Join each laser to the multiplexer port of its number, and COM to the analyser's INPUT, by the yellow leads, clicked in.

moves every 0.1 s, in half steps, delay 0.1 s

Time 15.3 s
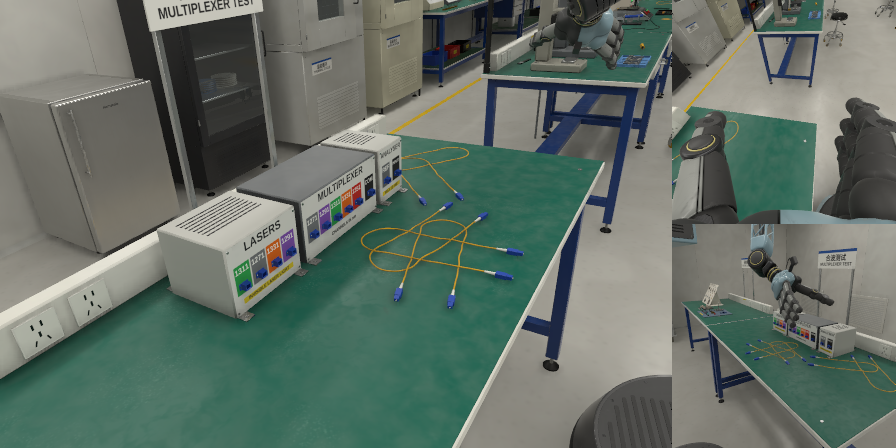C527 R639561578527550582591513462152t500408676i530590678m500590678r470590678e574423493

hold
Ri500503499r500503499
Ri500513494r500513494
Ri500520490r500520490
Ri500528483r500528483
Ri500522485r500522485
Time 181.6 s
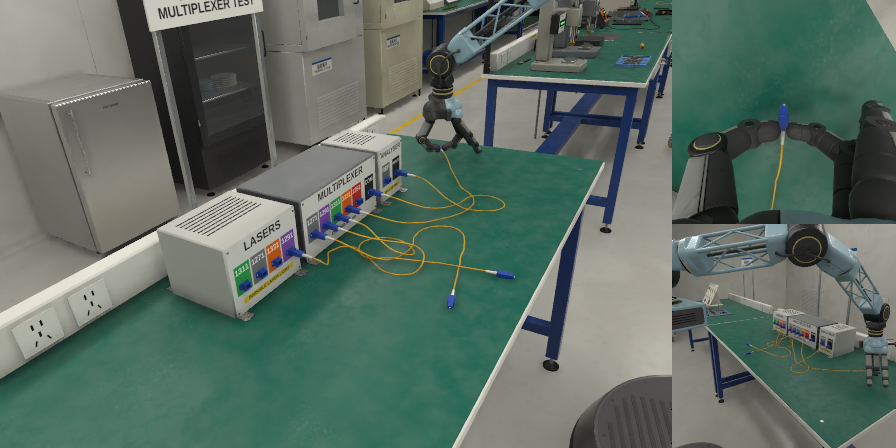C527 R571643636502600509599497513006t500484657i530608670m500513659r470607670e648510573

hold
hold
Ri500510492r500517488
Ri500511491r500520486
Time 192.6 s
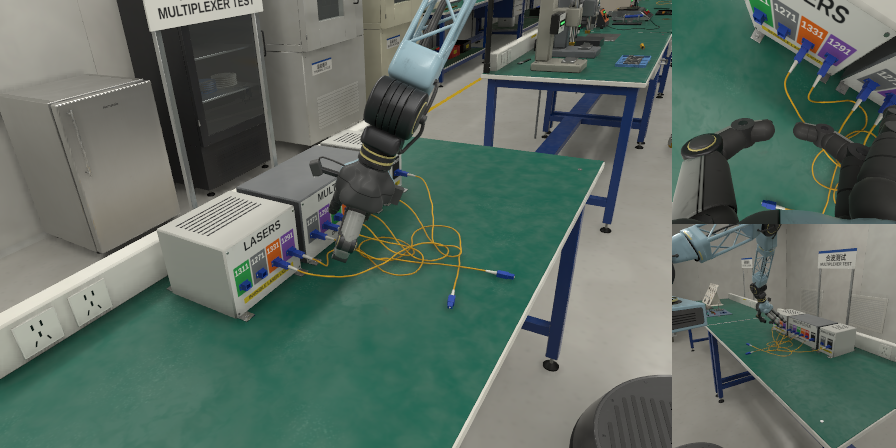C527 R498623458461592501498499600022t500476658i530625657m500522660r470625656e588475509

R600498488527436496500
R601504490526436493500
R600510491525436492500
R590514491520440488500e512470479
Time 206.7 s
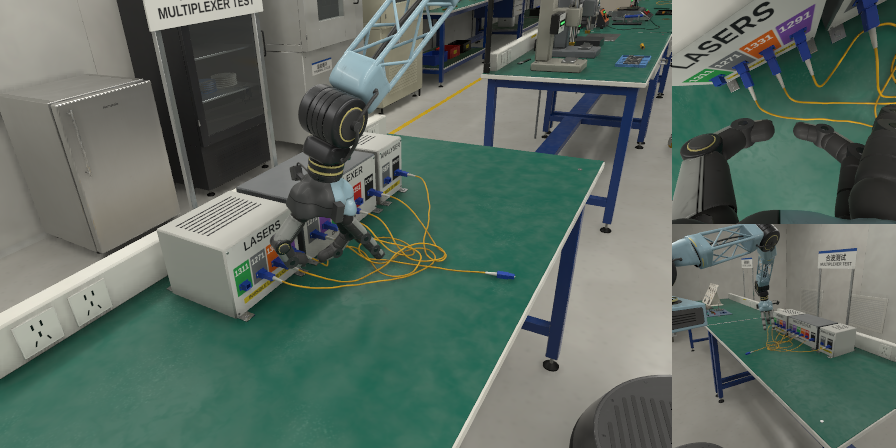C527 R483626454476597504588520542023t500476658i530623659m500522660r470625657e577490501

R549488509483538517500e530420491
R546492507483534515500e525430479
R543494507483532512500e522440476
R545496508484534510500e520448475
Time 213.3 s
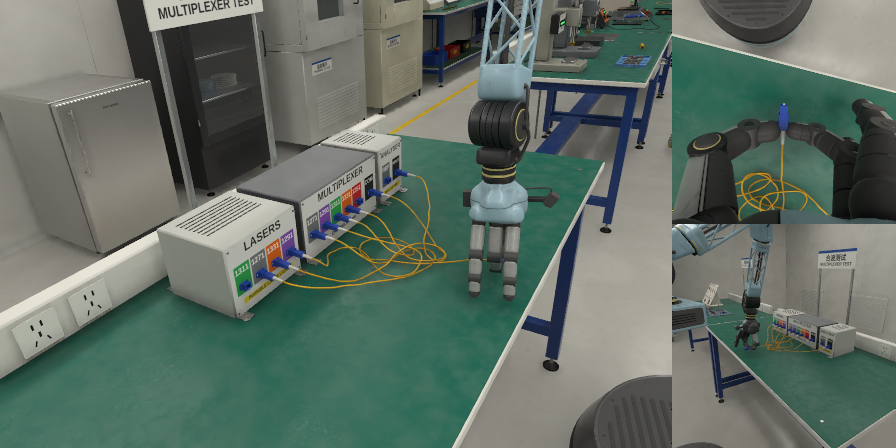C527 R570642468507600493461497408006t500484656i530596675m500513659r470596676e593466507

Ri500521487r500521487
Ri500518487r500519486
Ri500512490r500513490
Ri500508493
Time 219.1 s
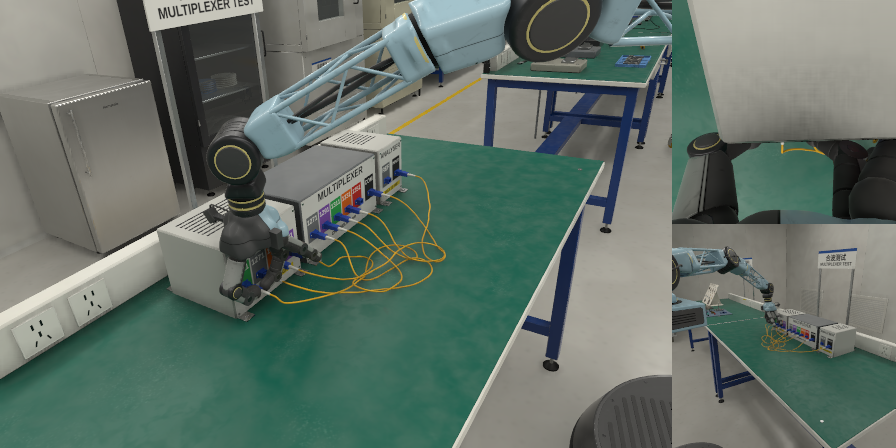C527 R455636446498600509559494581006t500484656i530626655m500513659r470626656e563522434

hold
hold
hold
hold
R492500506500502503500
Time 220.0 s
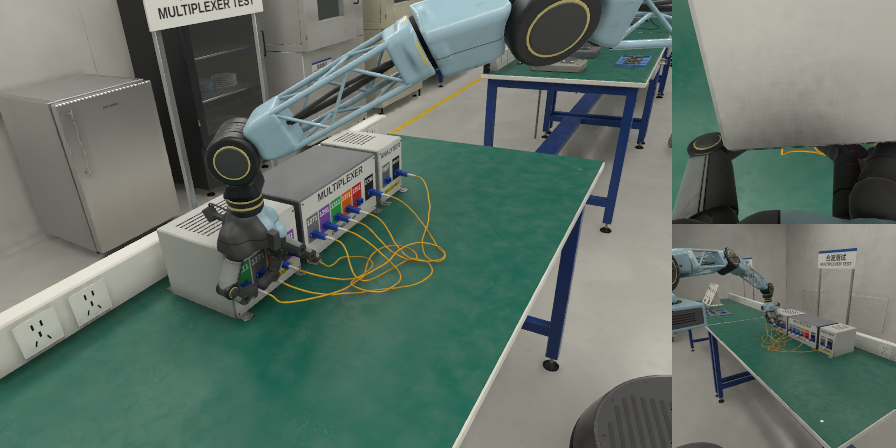C527 R454636447496599511562494579006t500484656i530626655m500513659r470626656e563522433

R479502516
R480502515
R481502513
R488502508
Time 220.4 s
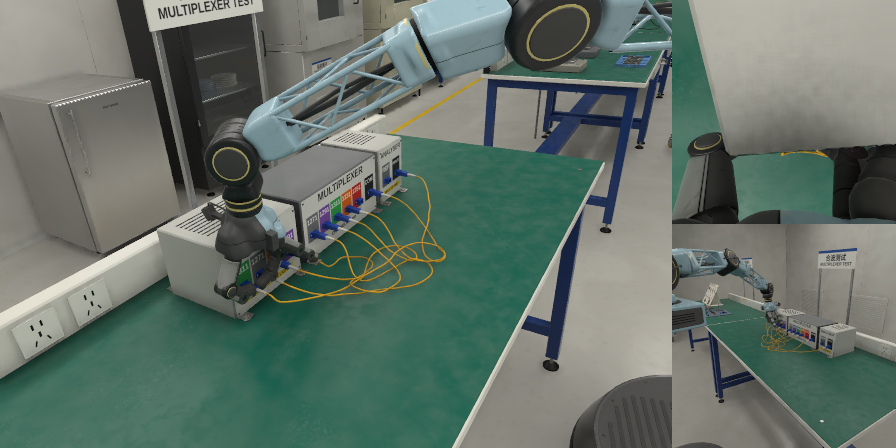C527 R454636447496599511562494578006t500484656i530626655m500513660r470626656e563524433

R496502505
R500502503
R506502499
hold
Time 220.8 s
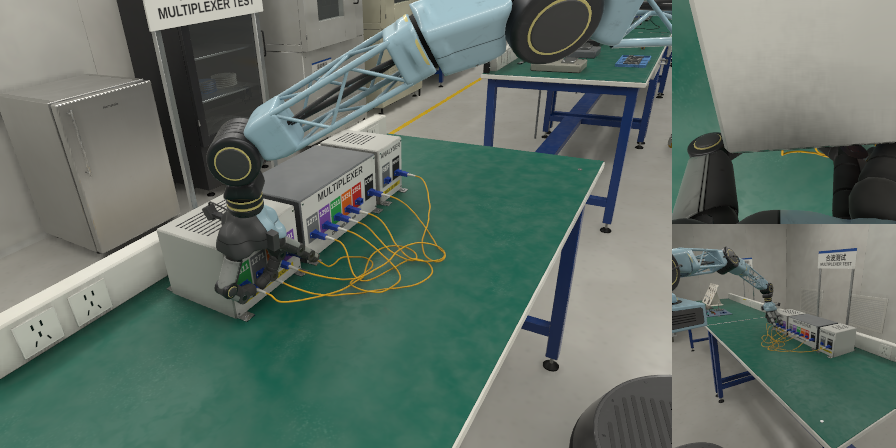C527 R454636447495599512562494579006t500484657i530626655m500513660r470626656e563521432

hold
R503502500
hold
hold
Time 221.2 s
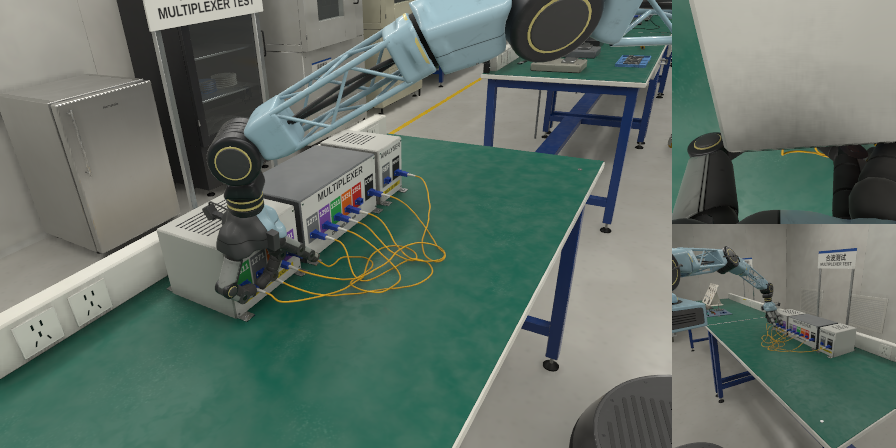C527 R454636447495599511561494579006t500484657i530626655m500513660r470626656e563521432

Rt500511494m500481489
Rt500499500m500499500
Rm500500501
R502502501m500500499
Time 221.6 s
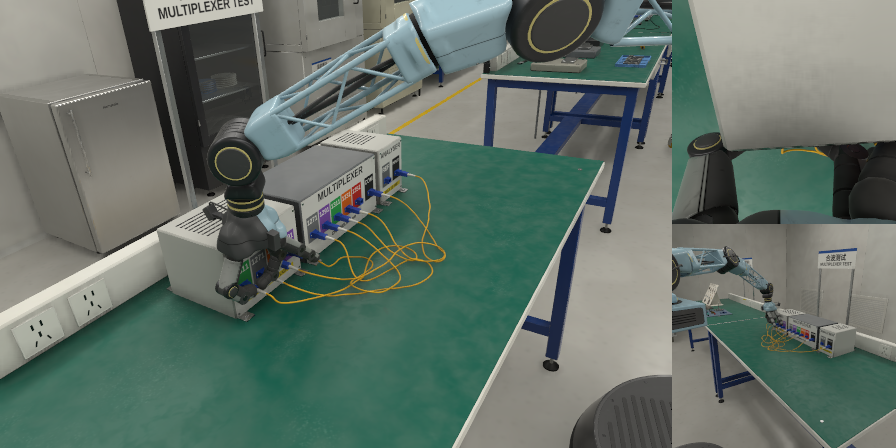C527 R454636447495599511562494579009t500483657i530626655m500514661r470626656e563521432

R502502501t500499499m500500499
Rm500500499
Rt500495500m500505500
Rt500492500i500499501m500508499r500499501
Rt500493501m500509500
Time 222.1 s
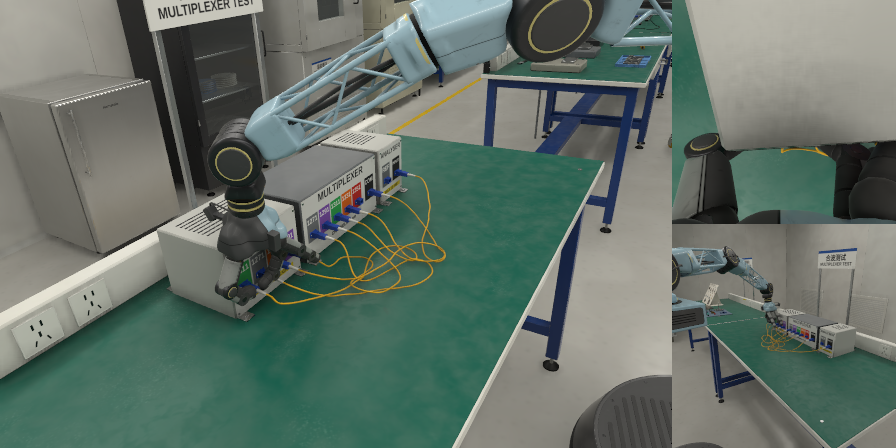C527 R454637447495599511562494579017t500478657i530626656m500518660r470626656e563521432

Rt500497501m500506500
Rt500500501
Rm500503500
R507496498
R518486491499500502500t500501500m500501501
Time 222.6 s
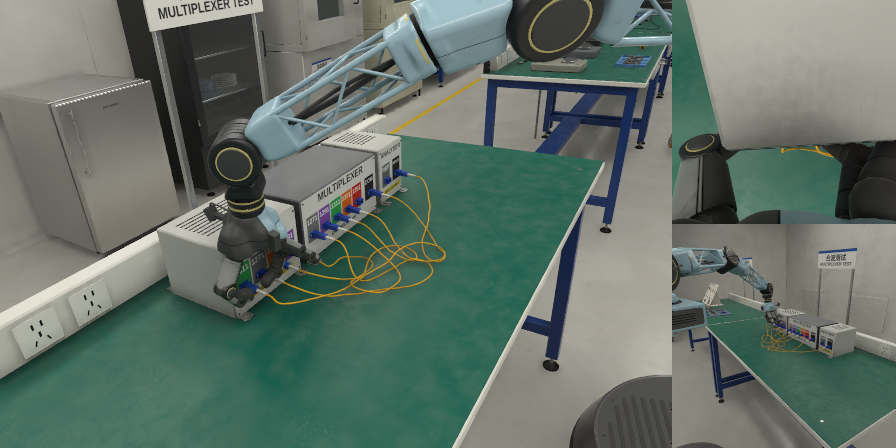C527 R454637447495599511562494579025t500476658i530625656m500523659r470625656e564520432

R528470481496500505500m500500501
R541452472495500509500m500498501
R551442466494498513500m500497500
R559436463493498515500e551378441
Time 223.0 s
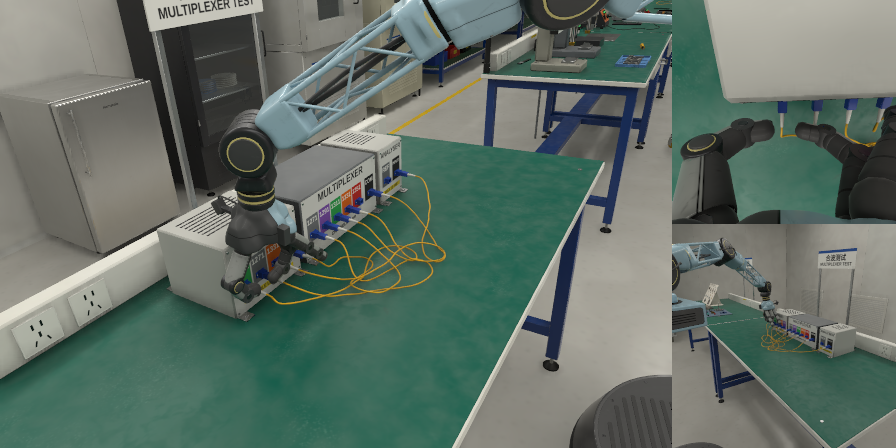C527 R460630443490599509562499579024t500476658i530625656m500523660r470625656e569500425

R559432463492498516500e561388431
R561426460491500521500e571390429
R567418459488498524500e580386436
R568416460487498526500e581386460
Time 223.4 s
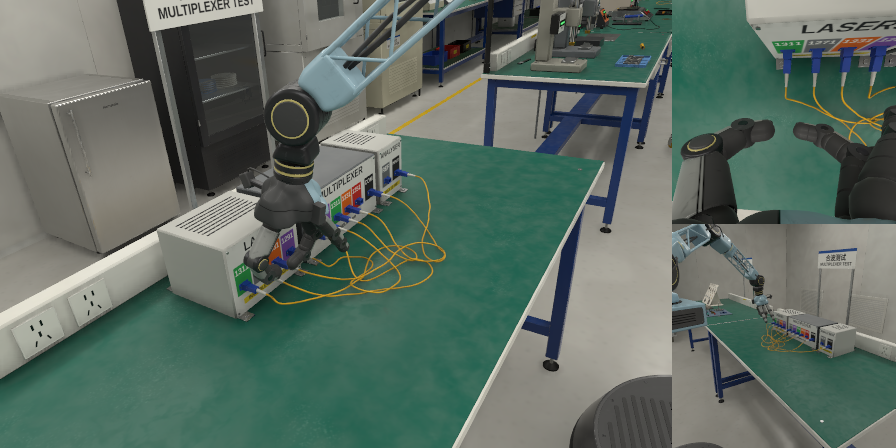C527 R472616434476597502560513579022t500476658i530625656m500522660r470625656e583477412

R562422462488498524500e571388498
R550440471490500518500e554404531
R535456482493500512500e537426543
R522474489497500507500
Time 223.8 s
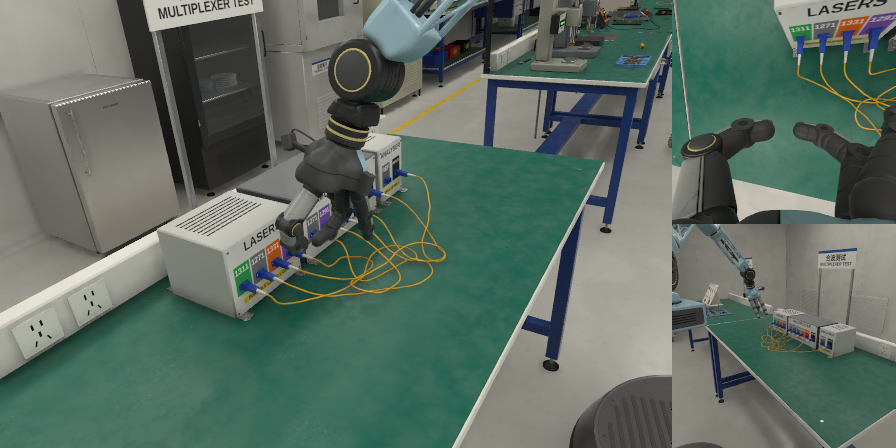C527 R483601427461592495556528578022t500476658i530625656m500522660r470625656e594457416

R509488492
hold
hold
hold
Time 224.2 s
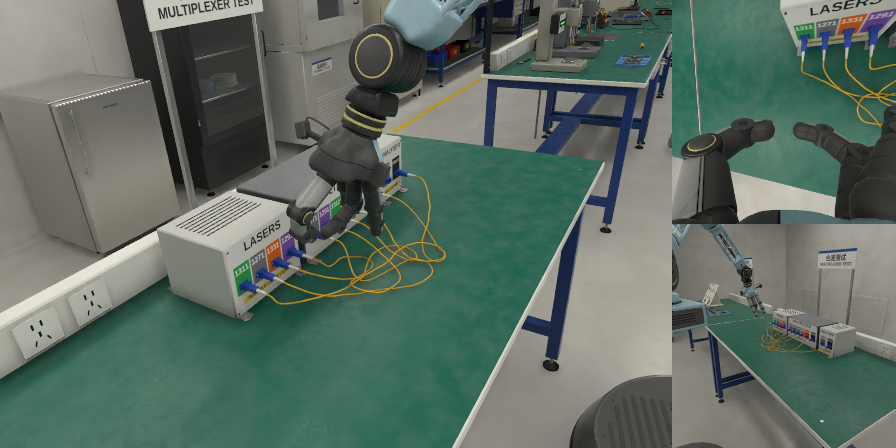C527 R485599426459591494555530578022t500476658i530625656m500522660r470625656e596455417

hold
hold
hold
hold
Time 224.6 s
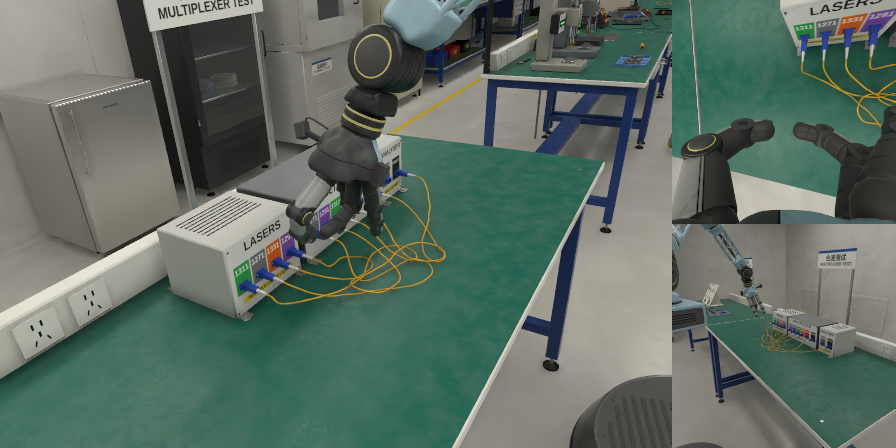C527 R485599426459591494555530578022t500476658i530625656m500522660r470625656e596455417

hold
hold
hold
hold
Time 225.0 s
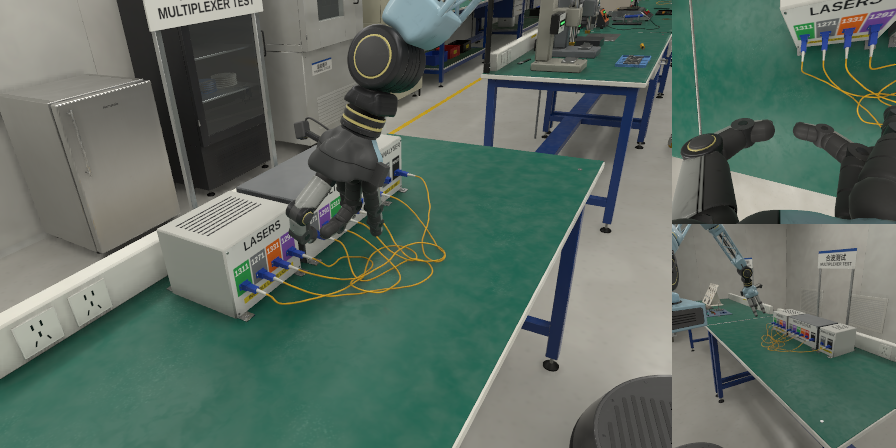C527 R485599426459591494555530578022t500476658i530625656m500522660r470625656e596455417

done
